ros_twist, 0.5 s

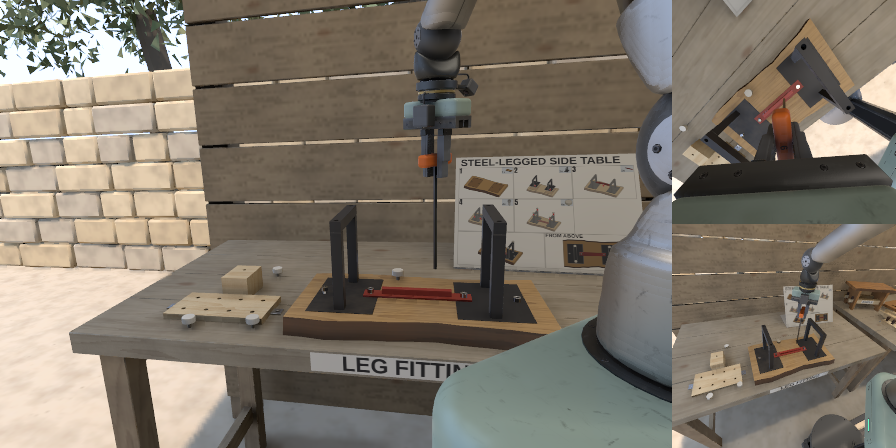R 499 -133 275, 1 0 -100, -98 -21 -1, 19. Camera -85 379 355, 86 -45 -22, -47 -88 -4

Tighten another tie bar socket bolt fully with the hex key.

twist: {linear: {x: 0.047, y: 0.051, z: 0.033}, angular: {x: -0.01, y: 0.00, z: 1.84}}
gripper: {position: 0.000}
